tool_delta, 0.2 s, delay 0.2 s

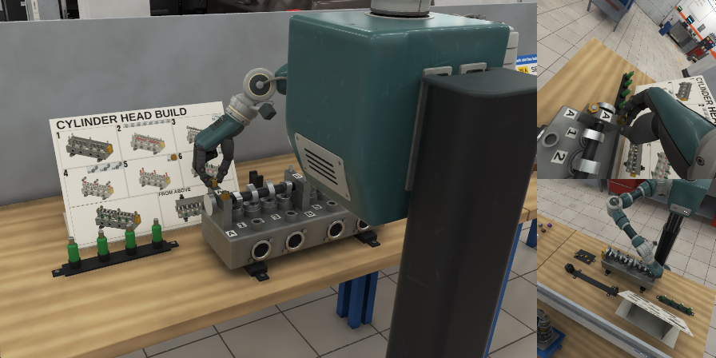R -104 463 1011, 0 100 0, -94 -1 -35, 6, tips 14 38 124, 24 64 126, 6 53 125, -10 43 56, -22 42 51. Base. Camera 640, 1 42 91, 100 -3 0

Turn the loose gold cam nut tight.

R502501500500500496504t500497500i500503500m500503500r500500500l501500500 B500500500
